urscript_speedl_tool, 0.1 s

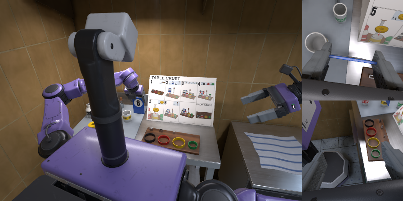R 321 308 475, -81 53 25, 24 -11 97, 94. L -91 462 848, 13 86 49, 97 0 -25, 69. Base. Camera 648, -2 48 87, 100 3 0

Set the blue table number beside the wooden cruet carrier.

speedl(in_tool([0.000, 0.000, 0.000, 0.00, 0.00, 0.00]), a=5) # right
rq_move(0) # right
speedl(in_tool([-0.101, 0.224, -0.020, -0.04, -0.03, 0.02]), a=5) # left
rq_move(94) # left
set_base([0.000, 0.000, 0.00])
